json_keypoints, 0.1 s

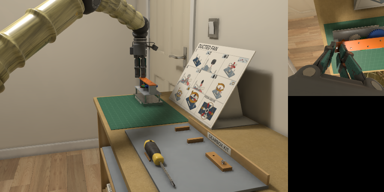R 975 -178 116, 0 0 -100, -91 -41 0, 15. Base. Camera -169 -917 360, 82 52 -25, 53 -85 -1
{"arm": {"points": [974.9, -177.6, 235.8, 990.3, -170.7, 115.7, 958.8, -184.8, 115.8]}, "base": [0.0, 0.0, 0.000]}

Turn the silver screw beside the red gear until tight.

{"arm": {"points": [971.4, -180.5, 235.4, 981.8, -167.2, 115.4, 960.6, -194.5, 115.5]}, "base": [0.1, 0.0, 0.000]}
